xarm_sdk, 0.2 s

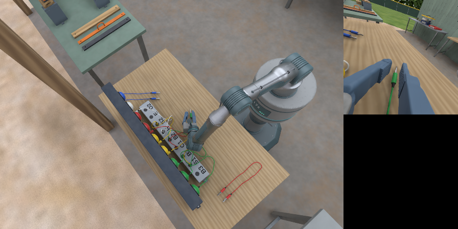R 518 -240 54, -54 -73 -42, -81 59 0, 23. Base. Camera 836 157 1382, -15 -33 -93, -78 61 -9
arm.set_servo_cartesian([517.9, -240.4, 54.3, -179.9, -65.1, -126.4])
arm.set_gripper_position(218)
base.move(0.0, 0.0, 0.0)

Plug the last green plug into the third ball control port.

arm.set_servo_cartesian([517.3, -240.1, 50.6, -180.1, -65.0, -126.0])
base.move(0.1, -0.1, 0.0)
